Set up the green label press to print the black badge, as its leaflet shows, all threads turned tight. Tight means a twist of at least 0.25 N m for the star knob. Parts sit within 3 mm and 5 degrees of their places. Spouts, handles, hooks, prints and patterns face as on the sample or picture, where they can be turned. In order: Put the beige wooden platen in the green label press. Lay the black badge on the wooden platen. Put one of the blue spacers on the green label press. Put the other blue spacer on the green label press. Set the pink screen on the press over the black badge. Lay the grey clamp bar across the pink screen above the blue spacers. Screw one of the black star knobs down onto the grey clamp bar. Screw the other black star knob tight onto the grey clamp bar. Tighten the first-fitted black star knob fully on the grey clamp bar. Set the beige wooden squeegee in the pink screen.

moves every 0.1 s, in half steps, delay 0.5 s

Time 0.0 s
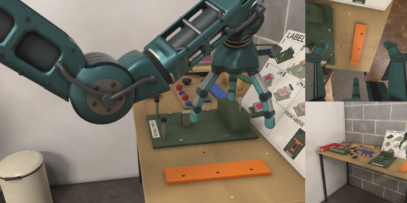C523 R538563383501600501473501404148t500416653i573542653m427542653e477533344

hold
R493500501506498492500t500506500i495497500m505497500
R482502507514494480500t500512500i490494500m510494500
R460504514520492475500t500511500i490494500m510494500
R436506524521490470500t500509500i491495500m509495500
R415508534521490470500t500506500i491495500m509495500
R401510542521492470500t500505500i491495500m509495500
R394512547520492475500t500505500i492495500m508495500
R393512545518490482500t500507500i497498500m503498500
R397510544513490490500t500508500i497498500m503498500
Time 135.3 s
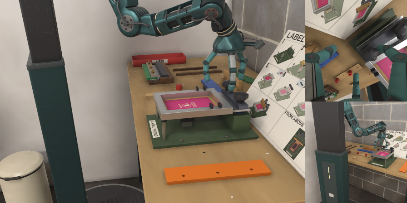C523 R555572461500600500412500452111t500437652i557533652m446531652e482526482

R549500513i492495501
R561500493
R555502473i502501500
R541504459i507504499
R516502453i510506499
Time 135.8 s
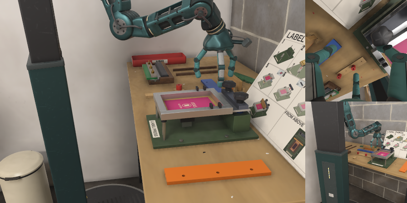C523 R550572471500600500412500453110t500437652i555532653m446531652e476529488

R492502458i512507499
R469500472i509505499
R452500486i508505499
R443500506
R446500523
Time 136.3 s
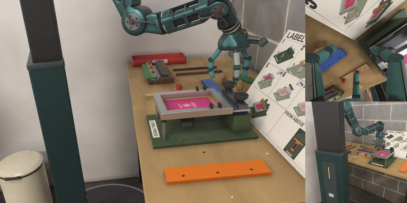C523 R562572468500600500412500452103t500437652i546527653m446531652e485526485

R460500537i494497501
R482500544i491495501
R510500538i491495501
R531502528i491495501
R549500513i492496501
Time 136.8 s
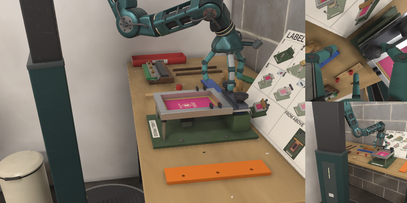C523 R554572463501600500412501452116t500437652i564537651m446531652e481527484

R559500494
R558502473
R544504459i507504500
R517504452500498500500i510506500
R490502456i511507500
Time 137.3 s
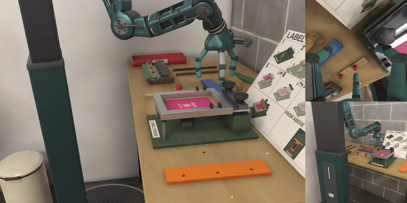C523 R552572472500600500411500453108t500437653i552530652m446531652e476529488

R469498472i508505500
R453498487
R445500507i503502499
R448502524i498499500
R463502537i494497500
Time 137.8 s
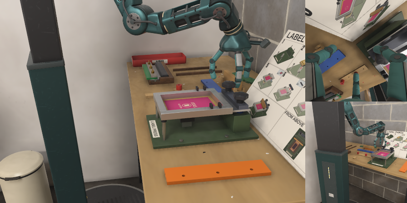C523 R562573466500600500412500452107t500437652i551530653m446531652e486525484

R483500542i491495501
R508500540i490494501
R531500531i489494501
R549500516i490494501
R562498494
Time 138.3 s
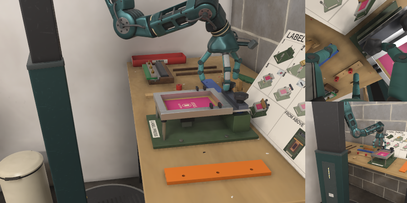C523 R551573465500600500412500452116t500437652i564537651m446531652e479528485

R557502475i501501501
R544504459i506504501
R517504455i510506501
R492500458i511506500
R469498472i509505499
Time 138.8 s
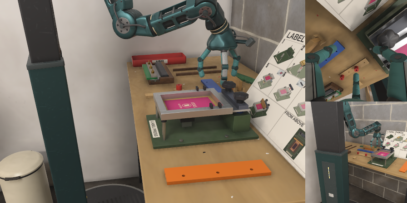C523 R554572473500600500412500453104t500437653i547527652m446531652e478529488

R453498487i508504499
R445500507i504502499
R448500524
R463502537i494497500
R482500544i491495501
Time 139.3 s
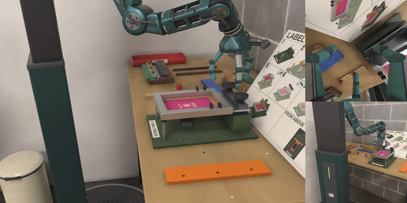C523 R561573464500600500413500452108t500437652i552530654m446531652e486525483

R508500540i491495501
R531500531i490494501
R551500514i491495501
R564498496i494497501
R557502475
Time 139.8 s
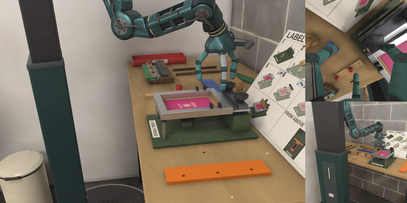C523 R549573468500600500412500452115t500437652i562536651m446531652e476529487

R544504459i506504500
R517504449i510506500
R492500449i512507500
R467498456i509505499
R456498465i507504499
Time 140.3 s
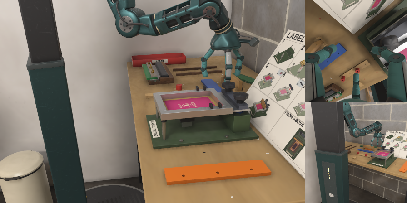C523 R559572471500600499412500452102t500437653i545526653m446531652e483527486

R469500480i503502499
R490500493i499499500
hold
Ri497498500
hold
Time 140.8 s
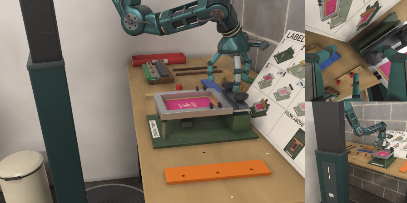C523 R558573460500600500412500452111t500437652i556532653m446531652e485525482

hold
R479498527
R463498551
R465500558
R482500552i495497501
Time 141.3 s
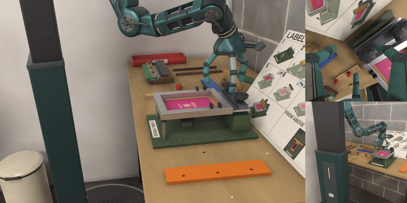C523 R556573459500600500412500452110t500437652i555532652m446531652e483526482

R508500542i493496502
R533502530i493496502
R551500511i496497501
R562500492
R557502472
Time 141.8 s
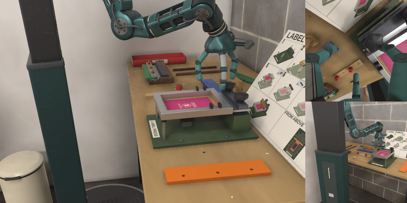C523 R549573467500600500412500452114t500437652i560535651m446531652e476529486

R542504458i508504499
R517502449i509505499
R492500449i510506499
R466498458i504502499
R453500470
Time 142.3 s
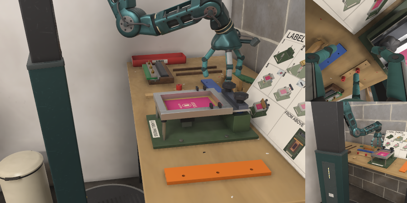C523 R560572471500600499412500452103t500437653i546527653m446531652e484526486

R446500506i499500500
R451502541
R465502555
R483500551i496498501
R510500541i494496501
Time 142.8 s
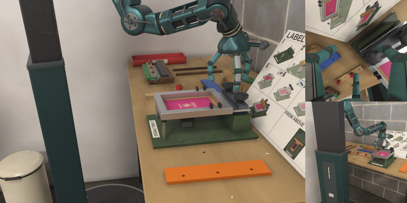C523 R558573460500600500412500452110t500437652i556532652m446531652e485525482

R533500530i495497501
R551500511i498499500
R562500492
R559502472i506503499
R545502458i510506499
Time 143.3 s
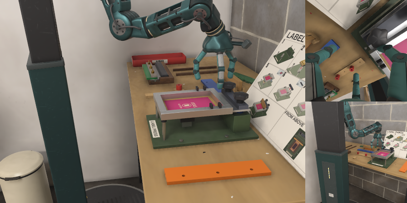C523 R549573469500600500412500452111t500437652i556533652m446531652e475530488

R520502449i511506499
R492500449i508505499
R465498456i501501500
R451498470i499499500
R446500506
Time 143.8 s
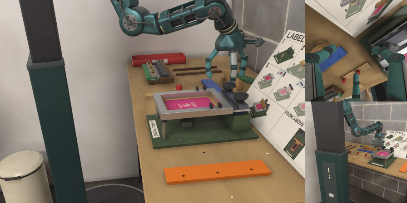C523 R561573470500600499412500452104t500437652i547527653m446531652e484526486

R451502541
R463502554
R482500552i496498501
R508500542i494496501
R533500530i495497501
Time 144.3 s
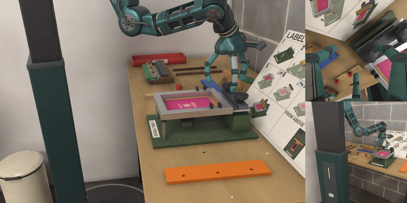C523 R554573461501600500412500452110t500437652i556532652m446531652e481527483

R552500510
R565500492
R559502472i505503500
R545504458i509505499
R520502449i511506499
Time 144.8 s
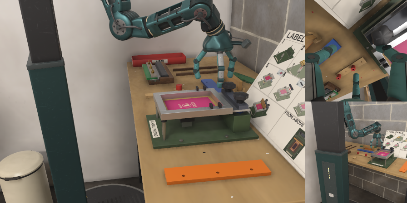C523 R551573472500600500412500453108t500437652i553530653m446531652e476529488

R493500451i508505499
R466498458i502501500
R453498465
R466500480
hold
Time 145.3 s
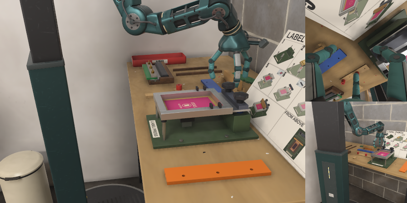C523 R563573466500600500412499452109t500437652i553531653m446531652e487525484

hold
hold
hold
hold
R499498493500490500500t500506500i496498500m504497500
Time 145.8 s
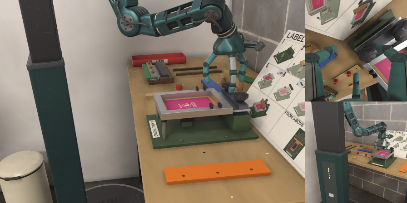C523 R555573459501600500412500452110t500437652i556532653m446531652e483526482

R500500486500480500500
R500500480500474500500i496498500m504497500
R500500477500474500500i496498500m504497500
R500498477500474500500i496498500m504497500
R497498480500474500500t500501500i496498500m504497500
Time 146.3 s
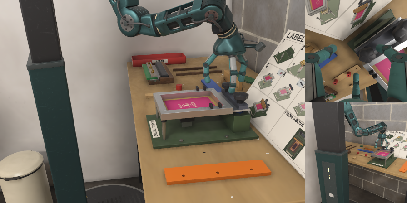C523 R556573459500600500413500452110t500437652i555532653m446531652e483526482

R497498483500474500500t500502500i496498500m504497500
R499498484500474500500t500503500i496498500m504497500
R500498492500474500500t500504500i496498500m504497500
R500500497500474500500t500504500i496498500m504497500
R500500500500474500500t500505500i496498500m504498500
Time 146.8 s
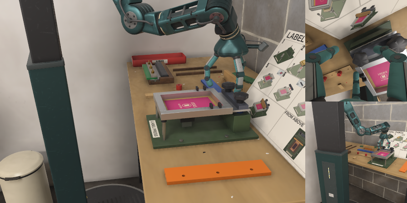C523 R556573453500600500427500431095t500443652i549528653m453527652e487523476

R500500500500474500500t500505500i496498500m504498500
R500500500501474501500t500505500i496497500m504498500
R500500500501474501500t500505500i496497500m504498500
R500500500500474500500t500505500i496497500m504498500
R500500500500474500500t500505500i496497500m504498500
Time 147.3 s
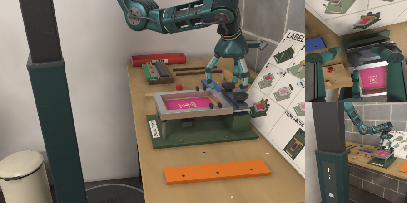C523 R555573451501600500444500417084t500448652i544525653m458524652e490520473

R500498500499474501500t500505500i496497500m504498500
R500500500499476501500t500505500i495497500m504497500
R500500500500486500500t500505500i495497500m504497500
Rt500505500i495497500m504497500
Rt500505500i495497500m504497500
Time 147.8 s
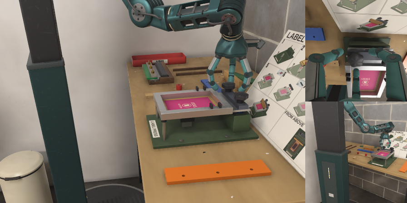C523 R555573451501600500465500406070t500455652i538522653m464521652e493517471

R499500501500500500500t500505500i495497500m504498500
Rt500505500i495497500m504497500
Rt500505500i495497500m504498500
Rt500505500i495497500m504498500
Rt500505500i495497500m504498500
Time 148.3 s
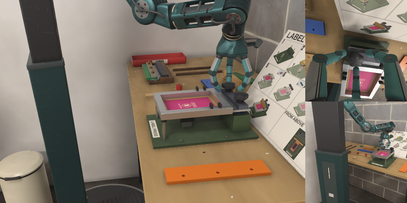C523 R555573451500600500477500403054t500464652i530518653m470517652e496515470

Rt500505500i495497500m504498500
Rt500505500i495497500m504498500
R500500500t500501499i498499499m501499499
Rt500509496i487493494m512493495
Rt500518492i477487487m522487488
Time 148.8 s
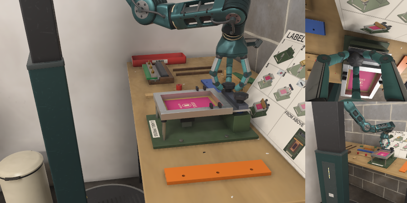C523 R555573451500600500478500403040t500471652i524514653m475514652e496515470

Rt500524488i470483480m529483482
Ri471483482m528484483
hold
Rt500523489m526485484
Ri471483482
R503498500
hold
R503496500
hold
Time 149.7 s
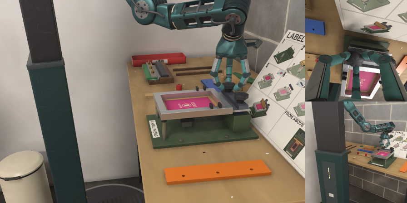C523 R555573451500600500478500403032t500475652i521512652m479512652e496515470

hold
R503498500500534500500
R501498501500568500500
R500498500499586499500
R500498500499586499500
R503498500500586500500
R503498500500586500500
R501498501499586499500
R501498501499588499500
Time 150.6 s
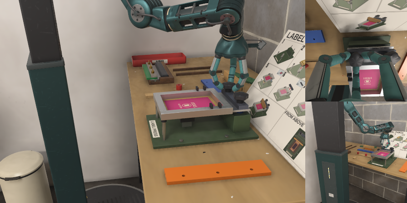C523 R555573451500600500450500413032t500475652i521512652m479512652e493518472

R503498500499588499500
R503498500499580499500
R503496500499552499500
R504498501501522499500i474484483m528484483
R504498501500506500500
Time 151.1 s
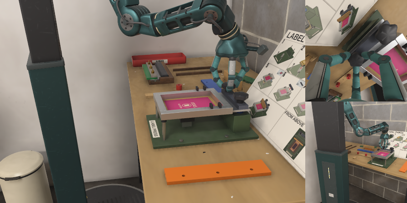C523 R555573451500600500404500472032t500475652i521512652m479512652e483525479

hold
hold
R501500501500500500500
hold
hold
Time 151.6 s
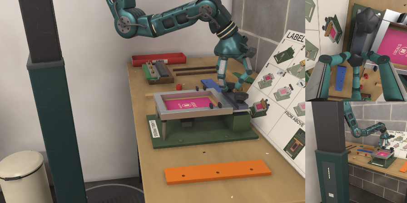C523 R555573451500600500402500518032t500475652i520511652m478512652e480527484

hold
R504498501t500520491i477486486m524485486
R504496501500496500500t500508497i490494496m511493496
R504496501500468500500t500499500i500500501m500500501
R504498501501436501500t500499500i501500500m499500500
R504498501501418501500t500499499i501500499m499501499
R501500501500412500500t500498500i500500499m499501499
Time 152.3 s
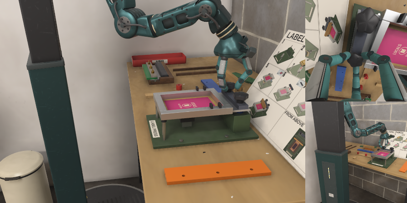C523 R555573451500600500402500517032t500475652i520511652m478512652e480527484

R500502500500414500500t500495500i502501499m497502499
R500500500501414501500t500493501i508505500m493504500
R500500500501414501500i509505499
R500500500501414499500i506503500m496502500
R500500500500416500500t500498500i502501500
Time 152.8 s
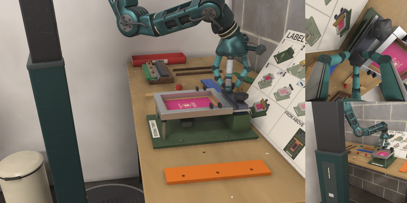C523 R556572451500600500404500473038t500473652i523513653m476514653e482526481

R500498500500420500500
R500498500501448501500
hold
hold
hold
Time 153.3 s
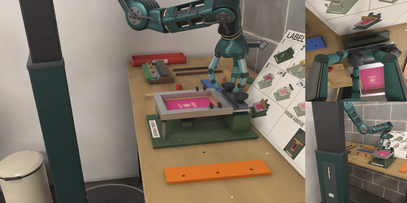C523 R556573451501600500450500414054t500466652i531518652m469518652e490520473

hold
hold
R500502500
hold
hold
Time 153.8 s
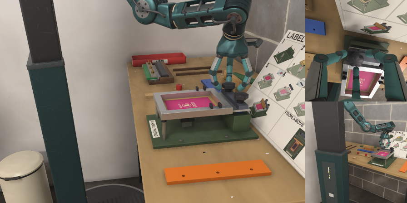C523 R556572451500600500478500402054t500465652i531518652m469518652e496515470

hold
Rt500505500i496498500m504498500
hold
R499500499t500505500i496498500
Rt500505500i496498500m504498500
Rt500505500i496498500m504498500
Rt500505500i496498500
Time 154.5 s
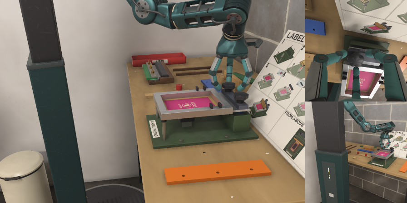C523 R555573451500600500478500403054t500465652i531518652m469518652e496515470

Rt500499500i496498500m504498500
R500500500t500499500i496498500m504498500
Ri499499500
Rt500506498i494497498m505497498
Rt500515494i483490492m516491492
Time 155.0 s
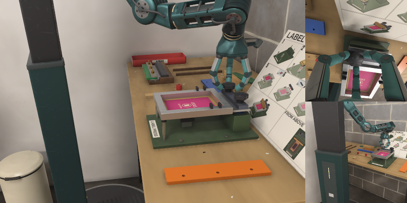C523 R555573451500600500478500403040t500473653i525514652m475514652e496515470

Rt500522490i475485485m524486485
R500500500500504500500m524486486
R500498500500532500500t500521491i475486485
R500498500499566499500m524486486
R500498500499584499500t500523489i473484483m526485484
R500498500500584500500
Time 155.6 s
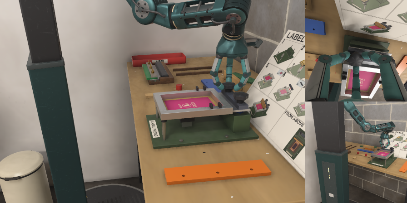C523 R555573451500600500478500403033t500474652i521512652m479512651e496515470

R500498503500564500500i475486484
R500498503500546500500i475486485
R500500500500496500500
hold
hold
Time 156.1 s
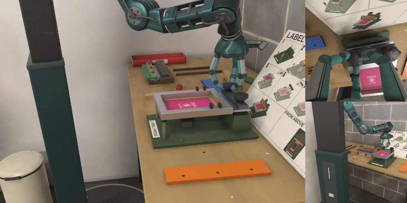C523 R555573451500600500438500422032t500474652i519511651m479512651e490520473

hold
hold
R500500503500522500500
R500500503500540500500
R500500503500532500500
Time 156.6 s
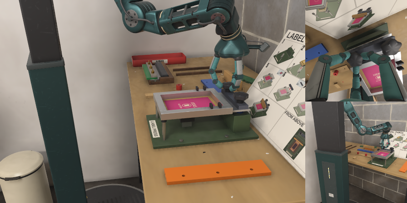C523 R555573450500600500427500432032t500474652i519511651m479512651e488522475

hold
hold
R500498503t500518492i481490490m520487489
R500494503t500506498i493496497m507495497
R500484503499502501500t500499500i501500500m499500500
R501472501t500499500
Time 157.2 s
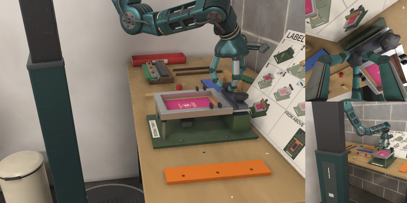C523 R555573450500600500416500445032t500474652i519511651m479512651e485524477

R501462496500492500500t500499500i501501500m499501500
R500466486500480500500t500498500i501501500m499500500
R503476466500474500500t500494500i507504500m495503500
R506486446500474500500t500494500i509505500m494504500
R507494436500474500500i507504501
